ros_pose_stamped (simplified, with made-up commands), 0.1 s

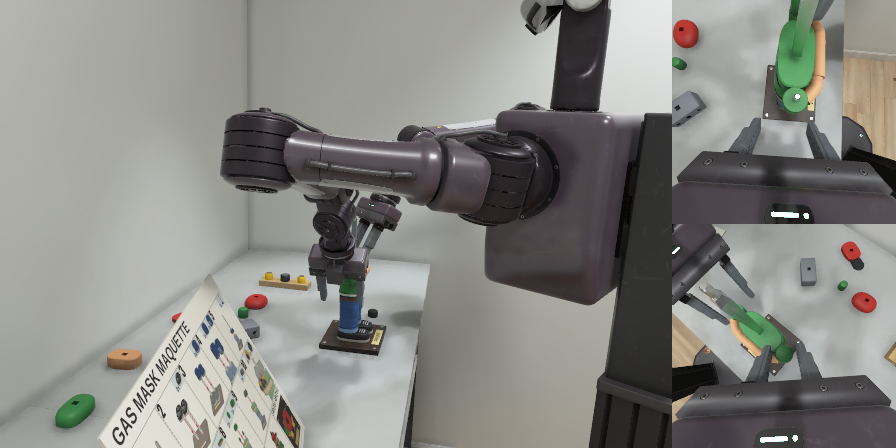R 513 -44 192, 13 48 -87, 97 -26 0, 35. L 450 82 134, 23 -39 -89, -87 -50 0, 65. Base. Camera -264 904 536, 65 -73 -22, -74 -67 3
right_pose: {position: {x: 0.5133, y: -0.0440, z: 0.1922}, orientation: {x: -0.766, y: -0.589, z: -0.206, w: 0.157}}
right_gripper: {position: 0.0350}
left_pose: {position: {x: 0.4495, y: 0.0818, z: 0.1336}, orientation: {x: 0.842, y: -0.486, z: 0.204, w: 0.117}}
left_gripper: {position: 0.0650}
base: {forward: 0.0000, left: 0.0000, turn_left: 0.000}

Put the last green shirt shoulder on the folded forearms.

right_pose: {position: {x: 0.5107, y: -0.0499, z: 0.2014}, orientation: {x: -0.766, y: -0.589, z: -0.206, w: 0.157}}
left_pose: {position: {x: 0.4500, y: 0.0928, z: 0.1338}, orientation: {x: 0.842, y: -0.486, z: 0.204, w: 0.117}}
base: {forward: 0.0001, left: -0.0001, turn_left: 0.000}
